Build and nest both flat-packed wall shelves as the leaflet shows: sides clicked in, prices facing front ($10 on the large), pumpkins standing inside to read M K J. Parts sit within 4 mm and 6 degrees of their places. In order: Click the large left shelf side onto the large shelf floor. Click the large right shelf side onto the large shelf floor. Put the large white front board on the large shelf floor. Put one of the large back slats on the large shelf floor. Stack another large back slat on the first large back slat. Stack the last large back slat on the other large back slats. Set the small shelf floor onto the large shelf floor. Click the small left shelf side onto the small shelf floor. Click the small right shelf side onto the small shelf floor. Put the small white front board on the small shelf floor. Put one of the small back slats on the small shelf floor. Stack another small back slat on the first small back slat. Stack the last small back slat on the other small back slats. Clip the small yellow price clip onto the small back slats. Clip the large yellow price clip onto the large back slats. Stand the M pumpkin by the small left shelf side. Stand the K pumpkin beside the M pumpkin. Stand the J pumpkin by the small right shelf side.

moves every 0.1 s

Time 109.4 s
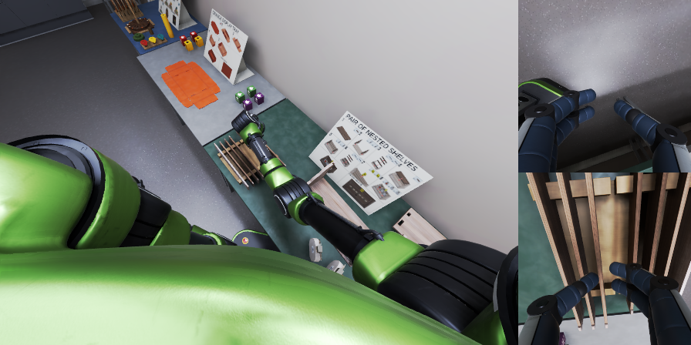C565 R493689379488599508421496438013t500484645i512514647m488515647e528632288 L380676303483598505474490596022t500520645i512481647m488481647e468653249

hold
hold
hold
hold
R500500499
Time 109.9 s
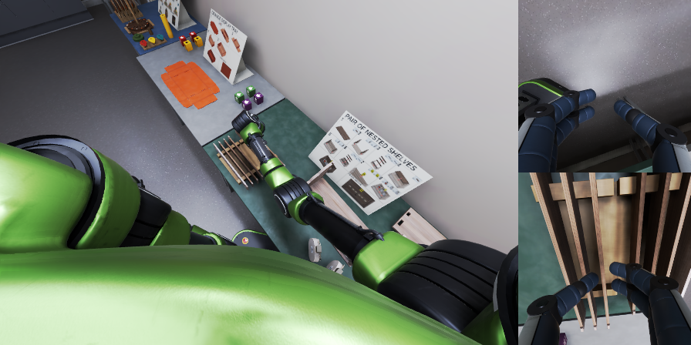C565 R493689379488599508421495438013t500484645i512514647m488515647e527632288 L379676303482598505475490596022t500520645i512481647m488481647e467653248

R501505499
R503510500
R503509500
hold
L501499499
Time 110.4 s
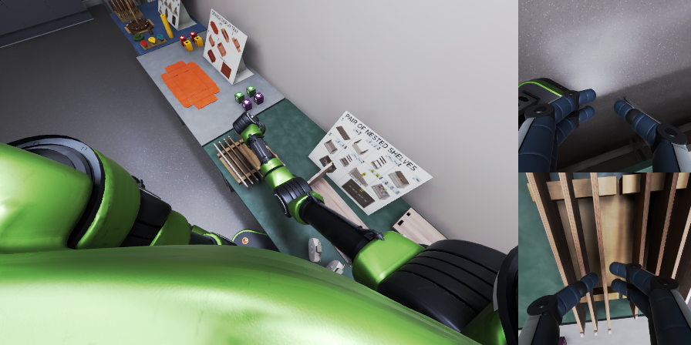C565 R493692379488599508421495438013t500484645i512514647m488515647e527632288 L379676303482598505475490596022t500520645i512481647m488481647e467653248

hold
hold
hold
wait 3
R501507498
R501516498500501500500
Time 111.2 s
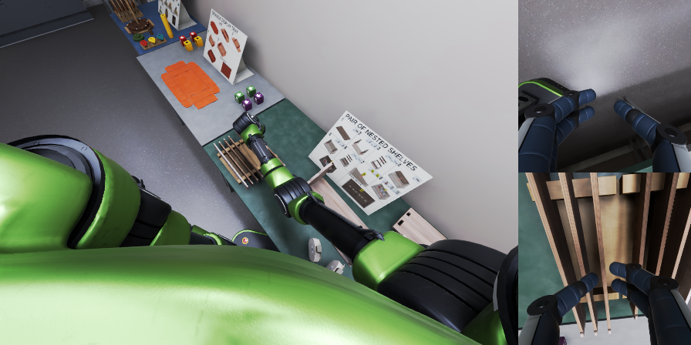C565 R493692379488599508421495438013t500484645i512514647m488515647e527632288 L380676303482598505475490596022t500520645i512481647m488481647e467653248

R501522498
R500522498500501501500
R500521499
R501518499t500504500i500496500m500496500
R502513499501500500500t500505500i500495500m500495500
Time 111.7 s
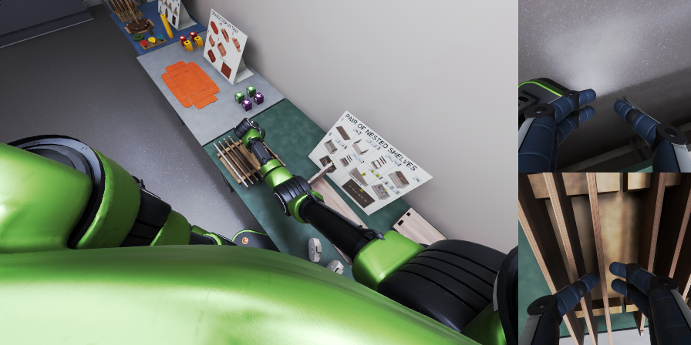C565 R493701379487599507421494439012t500485645i512514647m488514647e527631289 L380676303482598505475490596022t500520645i512481647m488481647e467653248

R502506500i500495500m500495500
Rt500505500i500495500m500495500
Rt500499500i500499500m500495500
Rt500504498i500496498m500497498
Rt500512494i500491495m500492495
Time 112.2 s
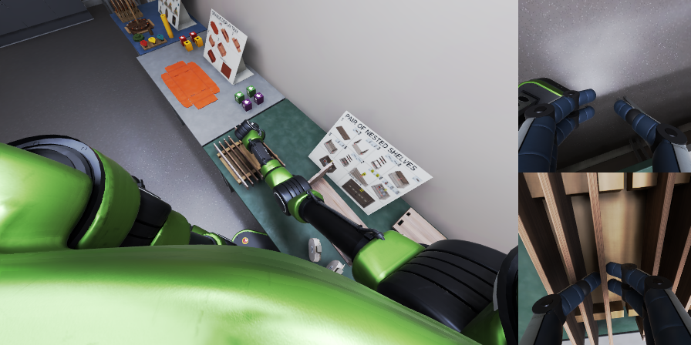C565 R494703379488599508421495439004t500488646i512509647m488509647e527631289 L380676303482598505475490596022t500520645i512481647m488481647e467653248

Rt500519490i500486493m500487493
Rt500520489i500485493m500485493
Rt500519490
Rt500518491i500484493
hold
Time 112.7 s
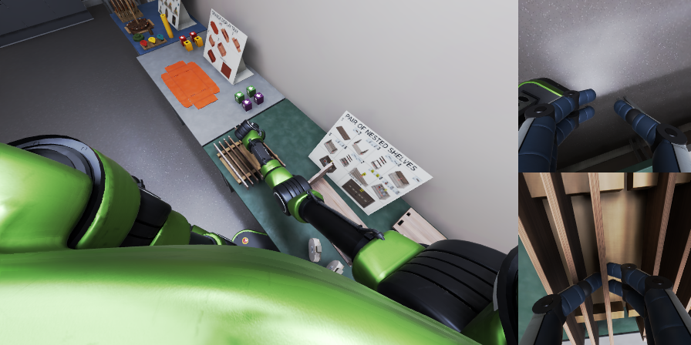C565 R494703379488599508421495439001t500491644i512509646m488509646e527631289 L380676303482598505475490596022t500520645i512481647m488481647e467653248

hold
R501487499
R502474498
R506460495
R513453490
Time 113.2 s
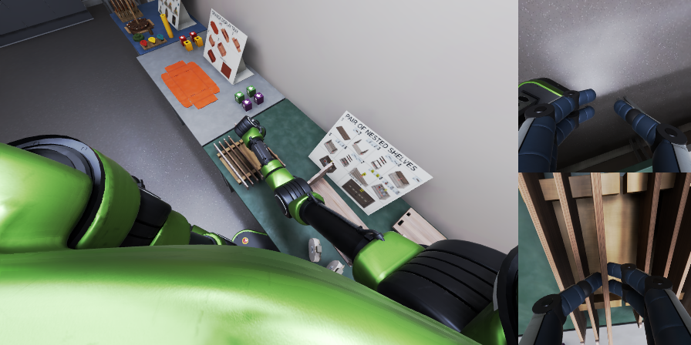C565 R495695379488599508421495439001t500491644i512509646m488509646e528632287 L380676303482598505475490596022t500520645i512481647m488481647e467653248

R528456480
R542464470
R553472462
R558476459499501500500
R560477458
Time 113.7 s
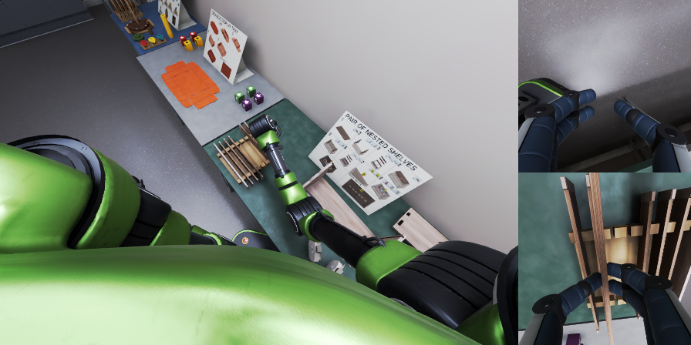C565 R512682367487599509420495440001t500491644i512509646m488509646e538643276 L379676303482598505475490596022t500520645i512481647m488481647e467653248

R560478458
R560478458
R560478458
R560478458
R560478458500501500500
